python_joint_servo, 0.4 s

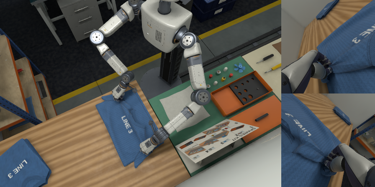R joints 80 10 -113 94 39 -76 110, 532 28 825, 0 0 -100, 99 -14 0, 0, tips 18 46 122, 16 61 127, 3 52 123, -13 50 122, -27 51 109. L joints 49 51 -55 65 76 -45 -14, 658 403 825, 0 0 -100, -95 32 0, 0, tips 18 -43 123, 23 -60 127, 4 -57 126, -12 -50 122, -28 -52 109. Torso joints 719. Base. Camera 820 589 2201, -28 -32 -91, -69 72 -4
right.servo_j([1.391, 0.168, -1.967, 1.638, 0.684, -1.319, 1.920])
right.gripper.move(0.000)
right.move_thumb(0.018, 0.046, 0.122)
right.move_index(0.016, 0.061, 0.127)
right.move_middle(0.003, 0.052, 0.123)
right.move_ring(-0.013, 0.050, 0.122)
right.move_little(-0.027, 0.051, 0.109)
left.servo_j([0.860, 0.883, -0.961, 1.130, 1.327, -0.784, -0.253])
left.gripper.move(0.000)
left.move_thumb(0.018, -0.043, 0.123)
left.move_index(0.023, -0.060, 0.127)
left.move_middle(0.004, -0.057, 0.126)
left.move_ring(-0.012, -0.050, 0.122)
left.move_little(-0.028, -0.052, 0.109)
torso.move(0.719)
base.move(0.000, 0.000, 0.000)

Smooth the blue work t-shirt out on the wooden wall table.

right.servo_j([1.379, 0.159, -1.967, 1.661, 0.676, -1.346, 1.942])
right.move_thumb(0.019, 0.070, 0.109)
right.move_index(0.020, 0.038, 0.117)
right.move_middle(0.004, 0.047, 0.121)
left.servo_j([0.831, 0.919, -0.955, 1.175, 1.330, -0.773, -0.240])
left.move_thumb(0.019, -0.071, 0.109)
left.move_index(0.020, -0.037, 0.118)
left.move_middle(0.004, -0.048, 0.121)
left.move_little(-0.027, -0.052, 0.109)
